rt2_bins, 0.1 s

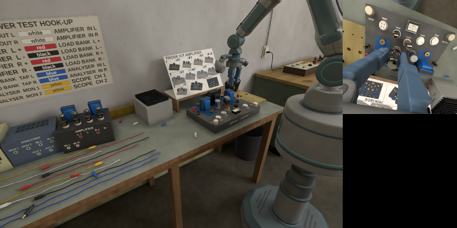R 486 -9 210, 1 -1 -100, 27 96 -1, 26. Base. Camera 31 987 589, 62 -61 -49, -73 -69 -7

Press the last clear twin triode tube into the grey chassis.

0 126 146 125 128 128 128 255 128 128 128
